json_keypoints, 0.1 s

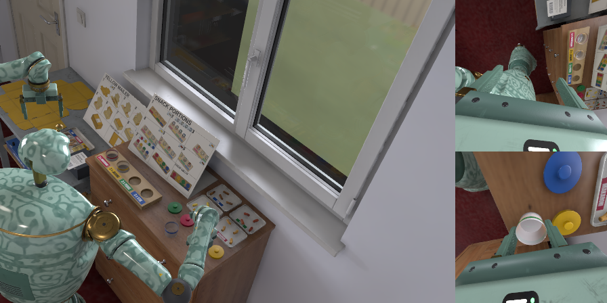R 259 -519 992, 0 0 -100, 89 -47 0, 55. L 339 175 1331, 0 0 -100, 61 -79 0, 110. Base. Camera -742 -743 2404, 74 15 -65, 32 -93 16
{"right": {"points": [259.9, -518.7, 1112.1, 226.2, -501.3, 992.2, 292.7, -536.3, 991.9]}, "left": {"points": [339.2, 175.0, 1451.2, 378.7, 123.3, 1331.2, 299.3, 226.3, 1331.2]}, "base": [0.0, 0.0, 0.000]}

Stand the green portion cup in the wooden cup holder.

{"right": {"points": [267.5, -507.4, 1151.6, 234.9, -490.6, 1031.8, 298.8, -524.2, 1031.5]}, "left": {"points": [339.1, 175.3, 1451.2, 378.7, 123.6, 1331.3, 299.3, 226.6, 1331.2]}, "base": [0.0, -0.1, 0.000]}
